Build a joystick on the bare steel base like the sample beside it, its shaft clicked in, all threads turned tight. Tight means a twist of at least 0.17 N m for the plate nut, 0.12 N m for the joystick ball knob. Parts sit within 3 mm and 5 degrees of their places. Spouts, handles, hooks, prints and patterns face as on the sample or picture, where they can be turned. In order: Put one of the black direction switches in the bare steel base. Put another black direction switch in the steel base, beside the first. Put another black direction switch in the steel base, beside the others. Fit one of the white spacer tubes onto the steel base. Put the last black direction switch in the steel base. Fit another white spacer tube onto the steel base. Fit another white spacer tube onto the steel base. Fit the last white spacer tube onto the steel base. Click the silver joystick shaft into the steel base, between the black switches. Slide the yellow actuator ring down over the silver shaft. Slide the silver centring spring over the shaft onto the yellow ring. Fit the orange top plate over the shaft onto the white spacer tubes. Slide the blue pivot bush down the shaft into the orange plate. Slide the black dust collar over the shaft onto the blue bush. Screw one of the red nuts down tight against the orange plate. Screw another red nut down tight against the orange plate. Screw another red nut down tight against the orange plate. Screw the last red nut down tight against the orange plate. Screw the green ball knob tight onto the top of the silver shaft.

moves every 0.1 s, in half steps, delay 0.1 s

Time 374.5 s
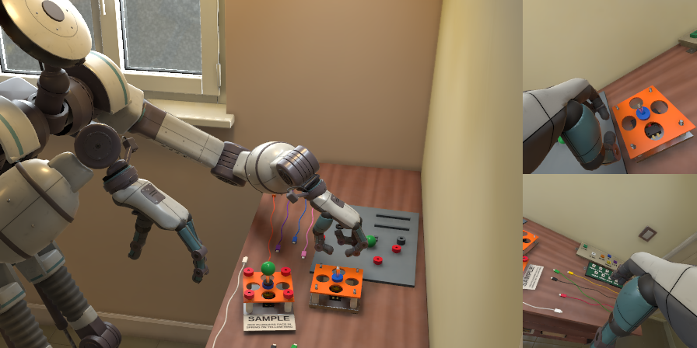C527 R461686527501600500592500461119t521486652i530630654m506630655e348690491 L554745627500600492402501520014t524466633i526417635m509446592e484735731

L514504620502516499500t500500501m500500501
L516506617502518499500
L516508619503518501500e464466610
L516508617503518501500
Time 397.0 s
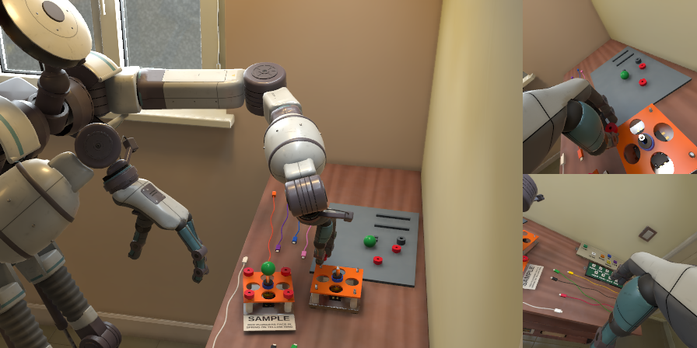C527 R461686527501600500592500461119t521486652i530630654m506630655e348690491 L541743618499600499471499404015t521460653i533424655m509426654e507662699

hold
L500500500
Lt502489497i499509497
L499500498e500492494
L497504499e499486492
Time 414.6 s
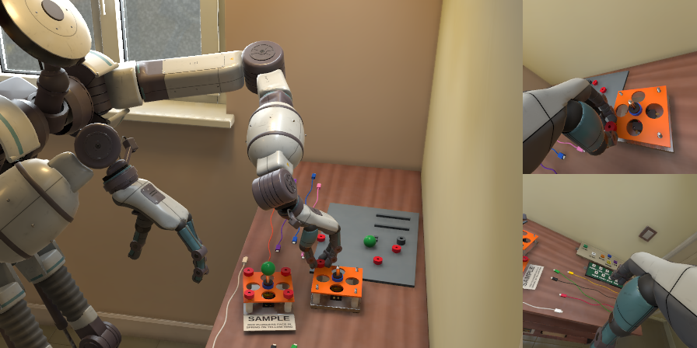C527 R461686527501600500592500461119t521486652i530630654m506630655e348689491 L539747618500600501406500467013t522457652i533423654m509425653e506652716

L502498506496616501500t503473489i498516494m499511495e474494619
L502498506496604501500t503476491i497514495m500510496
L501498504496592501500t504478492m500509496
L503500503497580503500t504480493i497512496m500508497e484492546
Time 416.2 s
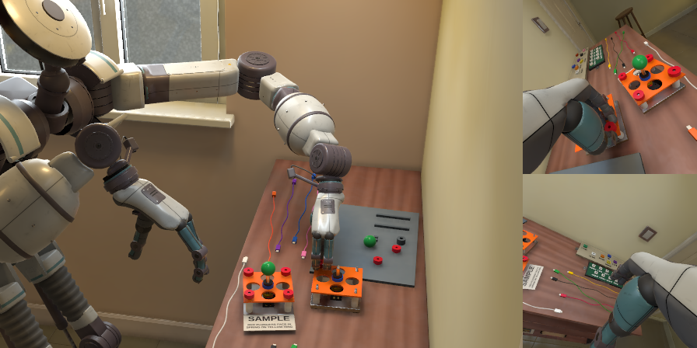C527 R461686527501600500592500461119t521486652i530630654m506630655e348690491 L540747619500600499509501600012t521457652i534423654m508425653e500671746

L501502497501596502500t505481493i498513496
L501500497500606500500e525518385
L501500496502604499500
L499500496502592499500e518494388
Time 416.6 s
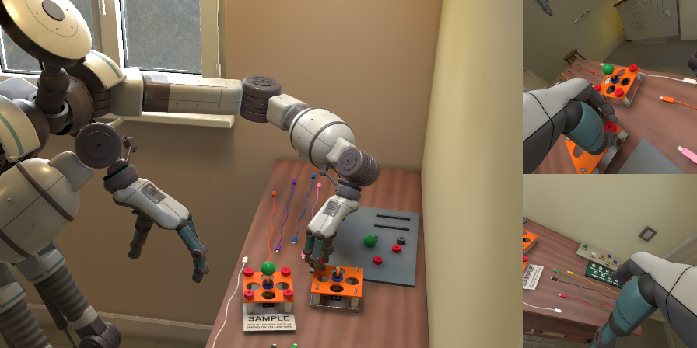C527 R461686527500600500592500461119t521486652i530630654m506630655e348689491 L541747619498600498567503574012t521457652i534424654m508425653e504682730

L497500497504572499500
L497500499504550499500t503483495i498510497m500506498
L498500501504516499500t501493498i499504499m500502499
L499500503504486499500t500499500i500499500m500499500
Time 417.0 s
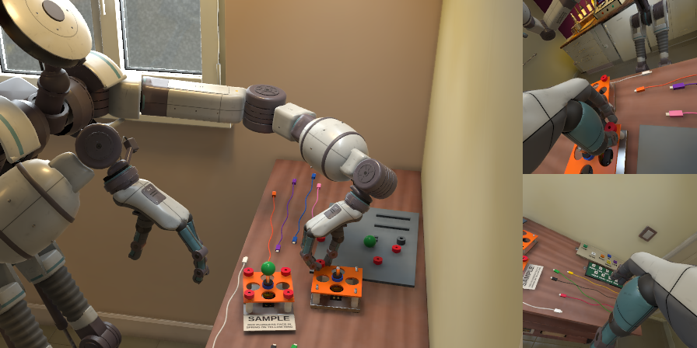C527 R461686527500600500592500461119t521486652i530630654m506630655e348690491 L541747618497600498595503530012t521458652i534424654m508426653e506682712

L499500504502454499500t500500499e497496552
L499498504502430499500t501500500i500498500m500499500
L500498506497406503500t501500500m500499500
L501496508491390505500t501501500i500497500m500498500e472502639
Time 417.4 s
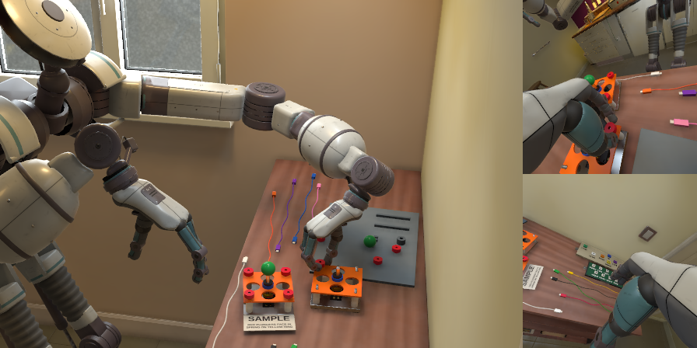C527 R461686527501600500592500461119t521486652i530630654m506630655e348690491 L541747619497600499585503553016t520460652i534423654m508424653e506682720

L499496509489390506500t501502500i500496500m500496500e466492639
L498494507488402502500t501502499i500497500e468476619
L495498504489412500500i500499500m500499499e472462595
L496498501493426498500t501500500i500501500
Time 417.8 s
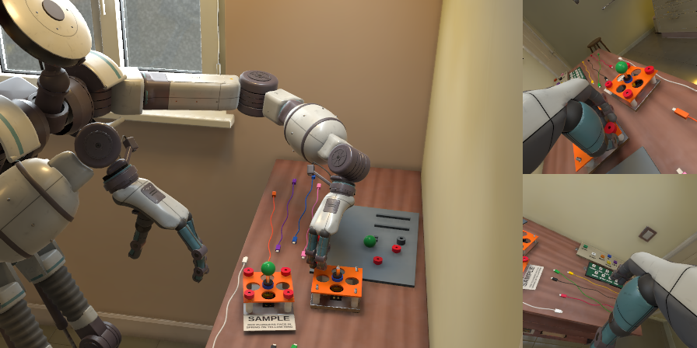C527 R461686527501600500592500461119t521486652i530630654m506630655e348690491 L540746620496600493530508595022t521462652i534419654m508420653e501680744

L496498499496440499500t500499500
L496502499497448499500m500501500e490460527
L496500499497450499500
L496498499499452498500e496450512
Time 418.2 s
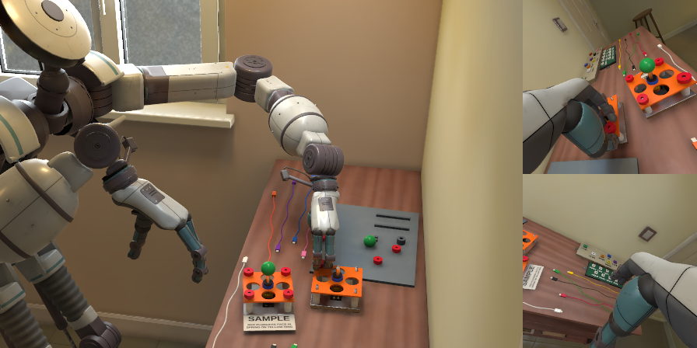C527 R461686527501600500592500461119t521486652i530630654m506630655e348690491 L540747619500600491486509599022t521462652i534420654m508420653e497672754

L494500500499452498500m500502500
L495498498499450498500
L495500498499450498500e500500500
L497500497499450498500
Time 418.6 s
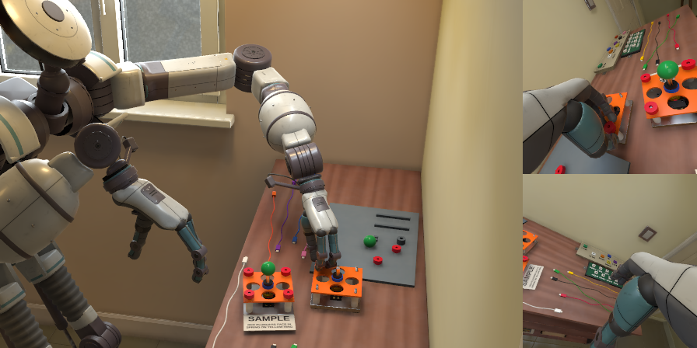C527 R461686527501600500592500461119t521486652i530630654m506630655e348690491 L539747619503600491454509588022t521462652i534420654m508420654e497666755

L495500498499444498500m500502499
L495500498501430497500e513522470
L496498495501418497500
L497498492502404499500m500503499e530514417
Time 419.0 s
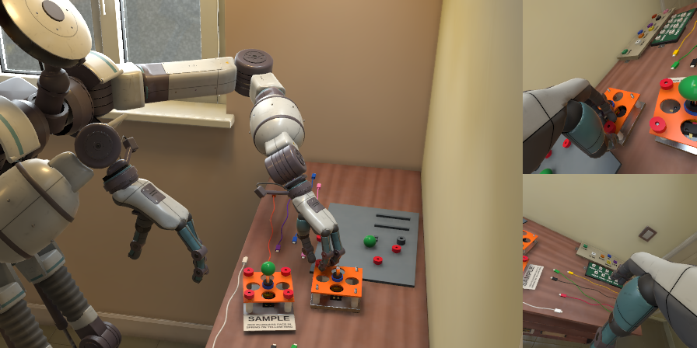C527 R461686527501600500592500461119t521486652i530630654m506630655e348690491 L539747619506600494423509563022t521462652i534419654m508420654e498670752

L499500492503392503500e536510386
L500498489505384507500e536514367
L501500491503380509500e528522363
L500502494501380508500i499502499e520522368
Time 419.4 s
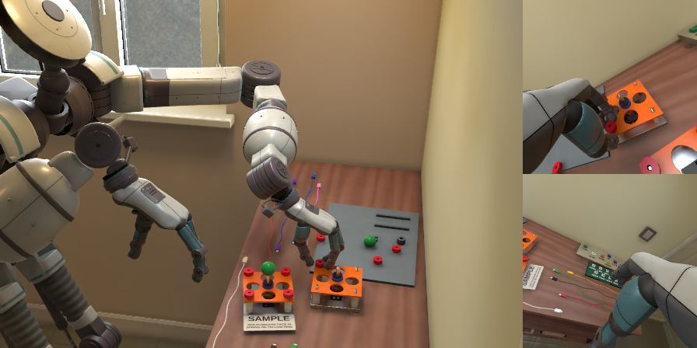C527 R461686527501600500592500461119t521486652i530630654m506630655e348690491 L539747618504600499400504497021t521462652i534419654m508422653e504673733

L500500494501380504500e514484366
L502498495503388501500i500501500m500499500e510444376
L503496497504402499500t500503501i500498501m501497501e503420389
L502496499504422499500e498430416
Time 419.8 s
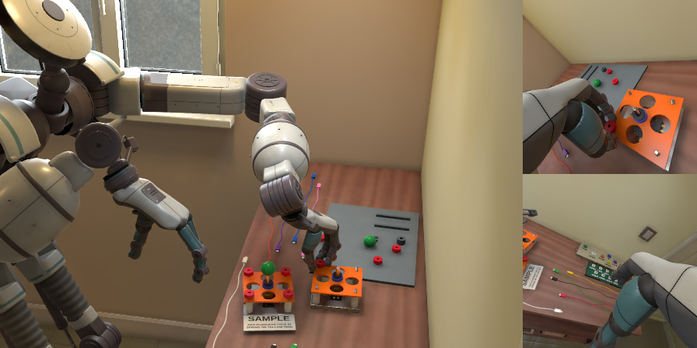C527 R461686527500600500592500461119t521486652i530630654m506630655e348690491 L539748617499600499433499426021t521462652i534420654m508422653e507671709

L503498501504444499500t501496500i499501500m501501501e495450438
L503498501502468499500t501489497i499505498m500505499
L503498501t502486497i499507498m500507498
Lt500504501i500500501m500498501
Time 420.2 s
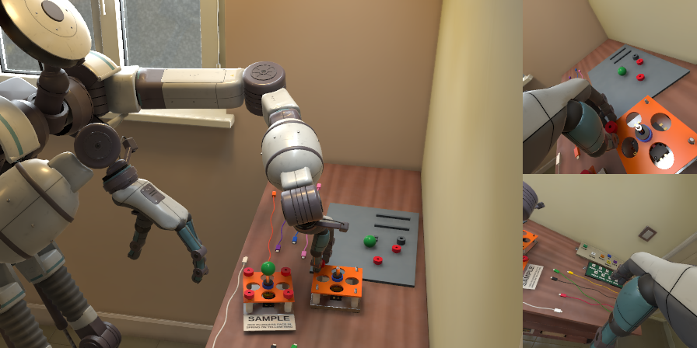C527 R461686527501600500592500461119t521486652i530630654m506630655e348690491 L539748617499600501469501405019t522460652i533420654m509422654e507661696

Lt500507502m500496502
Lt500507502m500495502
hold
Lt500499500i500502500m500501500e499492498
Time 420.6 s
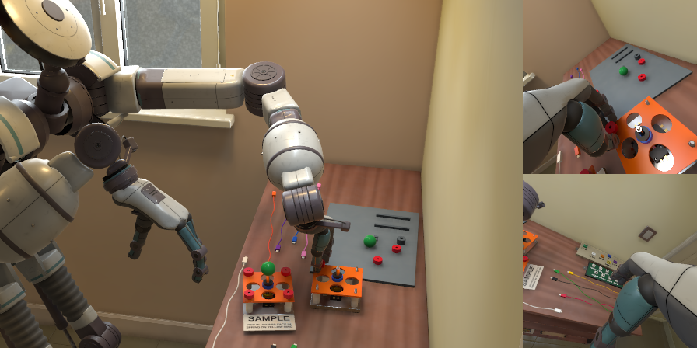C527 R461686527501600500592500461119t521486652i530630654m506630655e348690491 L539748618499600501470501405024t522464653i533420655m509420655e507661696

L500500500500508500500t500494500i500505500m500505500e499478496
L499498498500522500500t500493499i500506499m500506499e497462503
L500496500500544500500t500498499i500502499m500501499e497454516
L498498501500564500500t500494498i499505498m500502498
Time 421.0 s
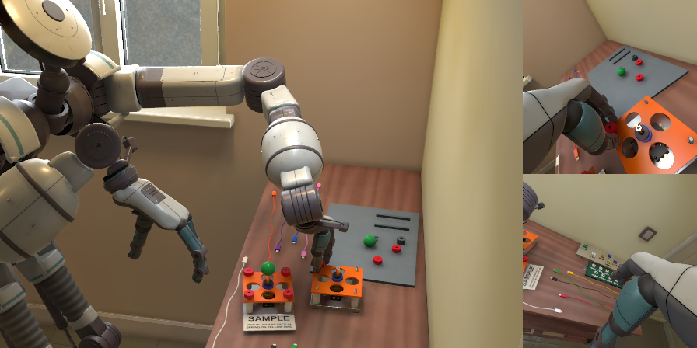C527 R461686527501600500592500461119t521486652i530630654m506630655e348690491 L539748618499600501464501407019t522461654i534422656m509423655e507657696

L496498501498588501500t501488496i499508497m500504497
L496498501498606501500t502480494i498512497m500508497
L498498505498616501500t502474490i498516495m499513495
L499498504498618501500t502473490i497516495e488484623
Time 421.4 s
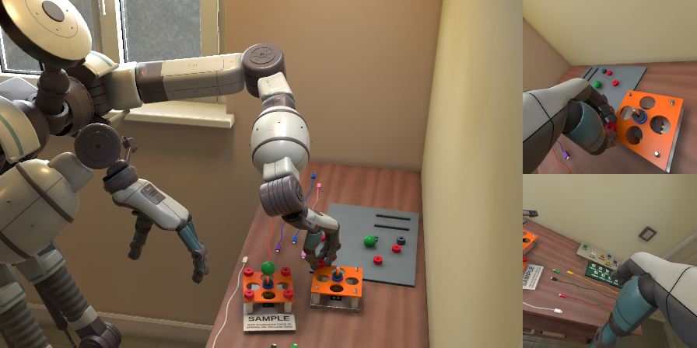C527 R461686527501600500592500461119t521486652i530630654m506630655e348690491 L539748618499600501420500440014t522458652i534423654m509424653e506651707

L500500506498620501500i497516494m499513495e481482627
L500498506498620501500t502476491i497515495m500511496
L500500506496612501500t502478492i498514495m500509496e475498610
L502500506496598501500t501481493i498513496m500508496
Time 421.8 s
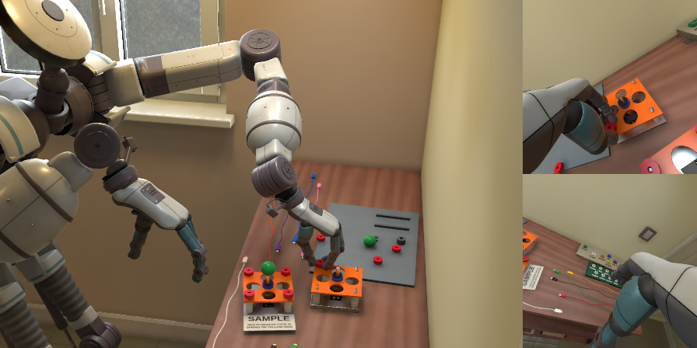C527 R461686527501600500592500461119t521486652i530630654m506630655e348690491 L539747618500600502402500519012t522457652i534424655m508425653e503648730

L502500506496586501500t500484495i498511497m500507497e481488560
L501500504496572501500t500485495
L503500503499558503500t500486496i498511497m500506498
L503500503499550503500t500487496i498510497
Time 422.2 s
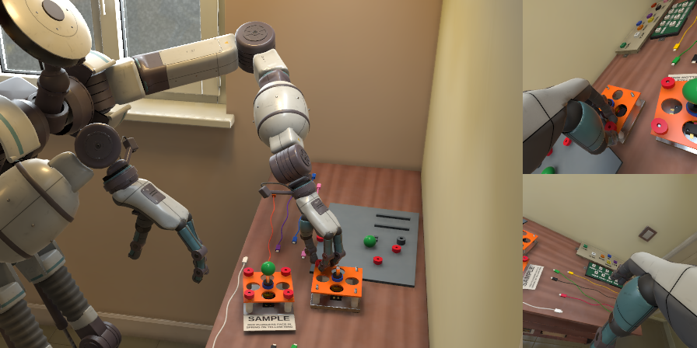C527 R461686527501600500592500461119t521486652i530630654m506630655e348690491 L539747619501600500431501572012t523457652i534423655m509425654e500646742

L501500504499548503500t500488496e498486501
L501500504499546503500t500488496i498509497m500505498
L503502501499546503500t499490497e503548516
L503502501499548503500e505582526
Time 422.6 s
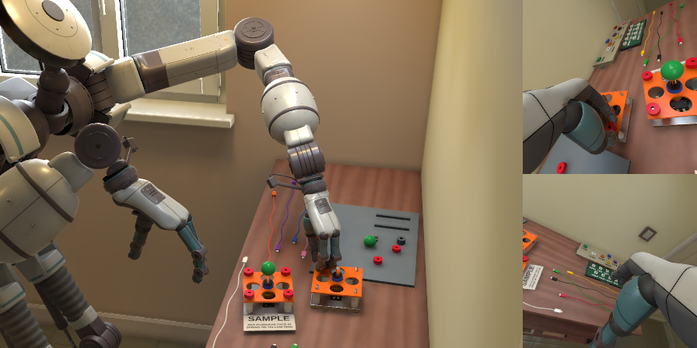C527 R461686527501600500592500461119t521486652i530630654m506630655e348690491 L539747619500600499459500591013t522457652i534423655m509424654e499644743

L501502504499550503500i499508497e504596524
L501502502500550500500t500488496e505596513
L501502502500550500500e505592502
L502502499501560502500t501487496i498509497m500506497e507598483
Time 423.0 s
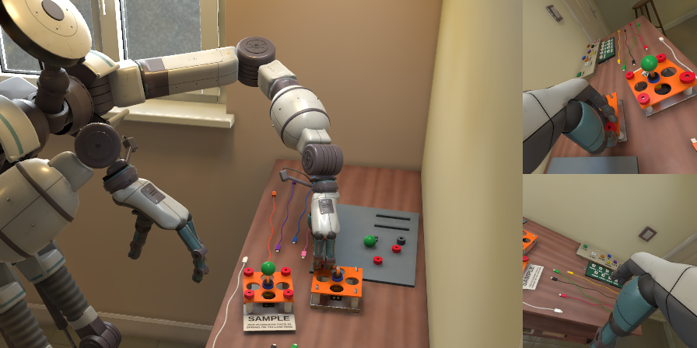C527 R461686527501600500592499461119t521486652i530630654m506630655e348689491 L540747619500600499492501600013t521458652i534424655m509424654e500661747

L502500499501572502500t501486495i498510497m500507497e510604461
L502502499499582503500t501485495i498511497m500508497e512602438
L502502499501592502500t501484495
L501502497503604501500
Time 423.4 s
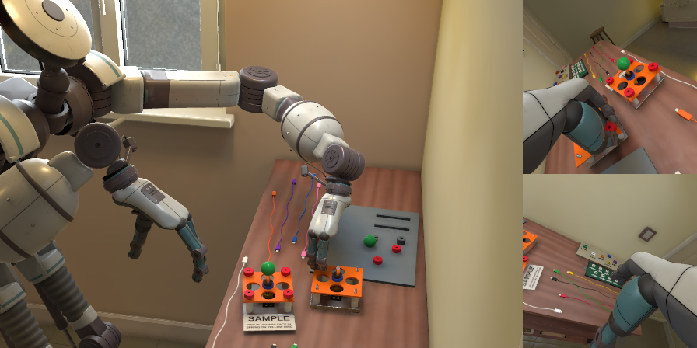C527 R461686527501600500592500461119t521486652i530630654m506630655e348690491 L541747619500600498538502593012t521457652i534424655m509424653e502680741

L501502496503604501500
L498502494503592501500e518494383
L499500496503570501500t502485495i498509497m500507497e513480409
L497500499504550499500t501488496i498507498m500505498
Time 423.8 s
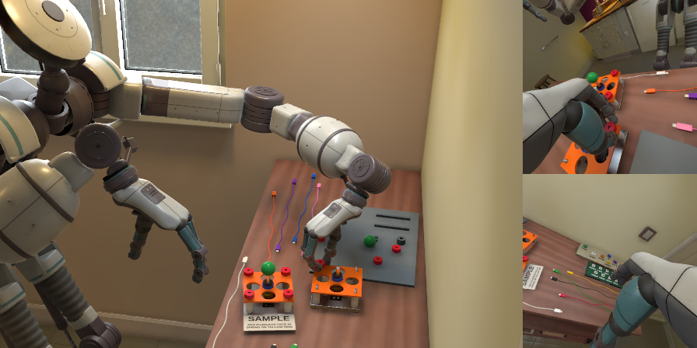C527 R461686527500600500592500461119t521486652i530630654m506630655e348690491 L541747619498600498588503548012t521458652i534425655m509425653e506685719

L497500499504518499500t500495498i499503499m500502499
L498500501504486499500t500499500i501500500m500499500
L499500503502452499500t500499500i500499500e497496552
L499500504500430500500t500499500i500499500m500499500
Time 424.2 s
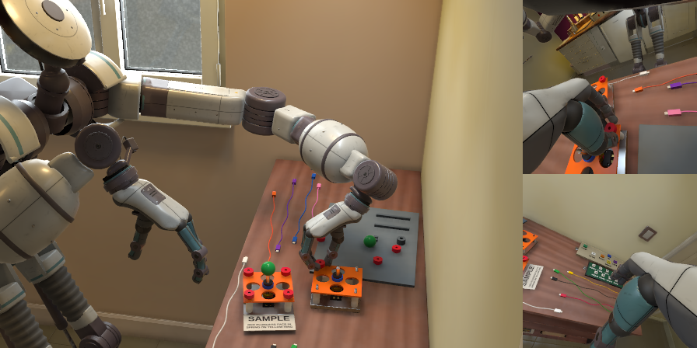C527 R461686527501600500592500461119t521486652i530630654m506630655e348690491 L541747618498600499594502533014t521460653i534425655m509425653e506683713

L500498506497408503500t501500500i500498500m500499500e483500614
L500498506493392505500t501501500i500497500m500498500
L498496507489390506500t501504500i500494500m500494500e467494636
L496496508486400503500t501506500i499494500m500494500
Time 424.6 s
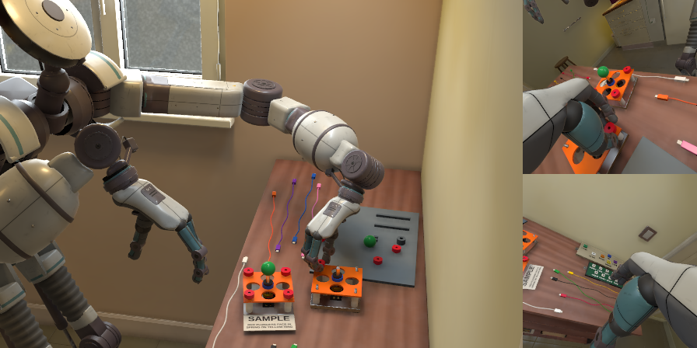C527 R461686527501600500592500461119t521486652i530630654m506630655e348690491 L541747619497600498561503579019t520461653i535422655m509422654e504683732

L496496506488410502500t501505500i499497500m500494500e469462600
L494498502492426501500t500502500m500498501
L496498499496440499500m500501501
L495504498497448499500
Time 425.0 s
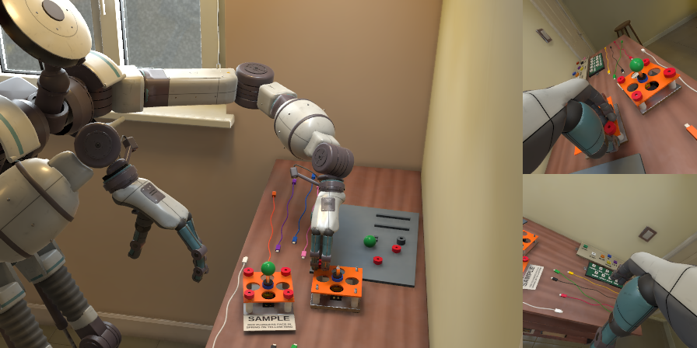C527 R461685527501600500592499461119t521486652i530630654m506630655e348690491 L540746620498600491503509600029t521466653i534417655m509415654e498677751

L497500499497450499500m500502500e494458519
L496500499497450499500e497452510
L494498500499450498500
L493500498501450497500
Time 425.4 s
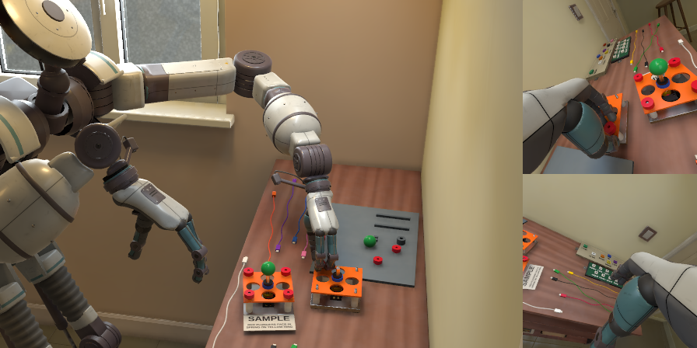C527 R461686527501600500592500461119t521486652i530630654m506630655e348690491 L539747619502600490468510594028t521466653i534418655m509417655e497669755

L495504498502448499500
L497502497500448500500
L497502497502438499500e510520475
L499500496501424497500
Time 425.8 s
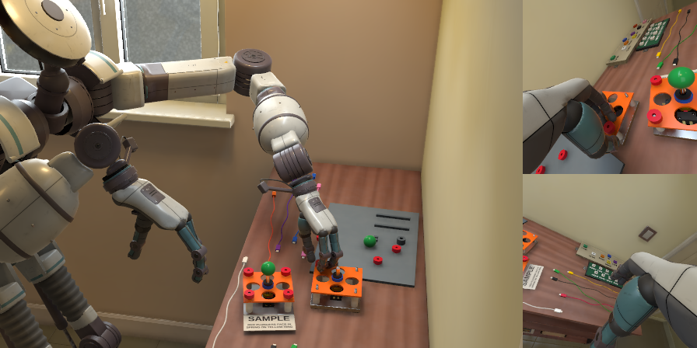C527 R461686527501600500592500461119t521486652i530630654m506630655e348690491 L538747619504600492437509577028t521466653i534418655m509417655e497670755

L498500494501412497500e526520434
L497500492504400499500
L499500490505388502500e537516377
L499502490505382507500e533520359
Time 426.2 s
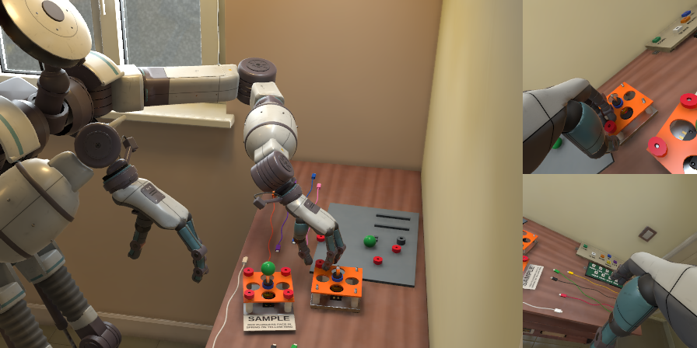C527 R461686527501600500592500461119t521486652i530630654m506630655e348690491 L539747619507600496405508529028t521466653i534418655m509418655e501674744

L502502493503380509500e525524360
L501504496501380510500e518514369
L501502496501382508500e514474370
L501500497504394505500e509436380
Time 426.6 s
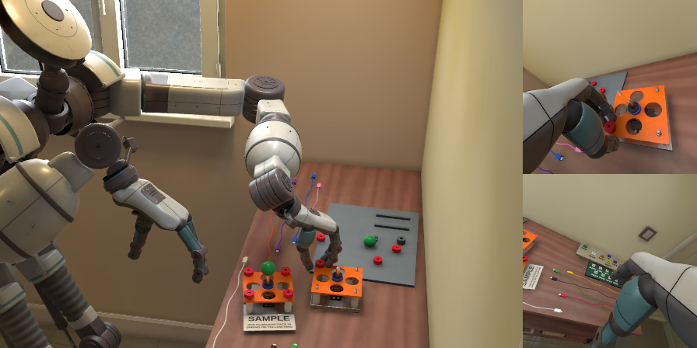C527 R461686527500600500592500461119t521486652i530630654m506630655e348690491 L539748618502600499413501450028t521466653i534418655m509418655e506679718

L502500499505408502500t500499500m500502500e503426399
L501500502504432501500i500501500e498440429
L503500501503454501500t504491498i499504499m500504498e497460450
L504500501501476502500t506485497i499507498m500506497
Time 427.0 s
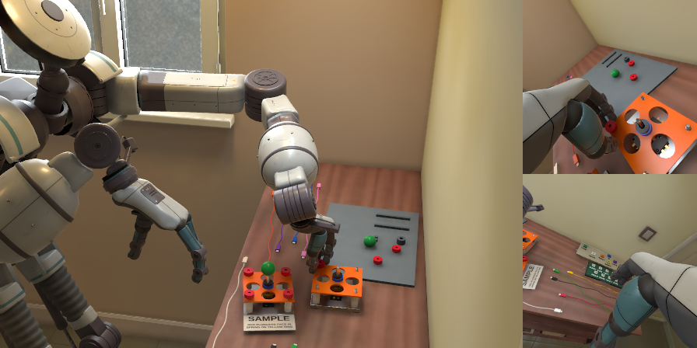C527 R461686527500600500592500461119t521486652i530630654m506630655e348690491 L539748617500600501460501408028t516467653i534418655m509419655e507666700

L504500501t507484497i499508498
Lm500504499
Lt508501501i500501500m500496502
Lt509503501
